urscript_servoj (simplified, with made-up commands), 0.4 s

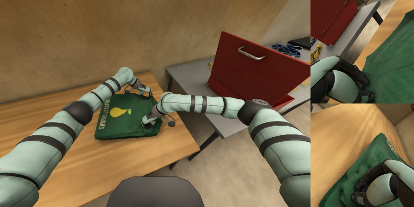R joints 73 37 -74 101 101 -58 -9, 406 35 54, 0 0 -100, -12 99 0, 4, tips 13 31 104, 17 47 104, 3 48 105. L joints 72 24 -46 46 113 -81 -38, 615 59 54, 0 0 -100, -12 99 0, 12, tips 13 -27 104, 18 -51 105, 3 -52 105. Torso joints 235. Base. Head 0 42. Camera 147 0 556, 64 0 -76, 0 -100 0
right: servoj([1.2747, 0.6454, -1.2957, 1.7661, 1.7703, -1.0057, -0.1554])
right: rq_move(242)
right: set_thumb([0.013, 0.031, 0.104])
right: set_index([0.017, 0.047, 0.104])
right: set_middle([0.003, 0.048, 0.105])
left: servoj([1.2490, 0.4226, -0.8086, 0.8111, 1.9797, -1.4060, -0.6560])
left: rq_move(218)
left: set_thumb([0.013, -0.027, 0.104])
left: set_index([0.018, -0.051, 0.105])
left: set_middle([0.003, -0.052, 0.105])
set_torso([0.235])
set_base([0.000, 0.000, 0.0000])
set_head([0.0010, 0.7330])

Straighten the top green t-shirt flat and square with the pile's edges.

right: servoj([1.2646, 0.6668, -1.2925, 1.7746, 1.7799, -1.0066, -0.1744])
right: rq_move(239)
right: set_index([0.017, 0.049, 0.105])
right: set_middle([0.003, 0.050, 0.105])
left: servoj([1.2598, 0.3985, -0.8098, 0.7813, 1.9728, -1.3983, -0.6644])
left: rq_move(212)
left: set_thumb([0.013, -0.026, 0.105])
set_base([0.000, 0.000, -0.0001])
set_head([-0.0003, 0.7314])
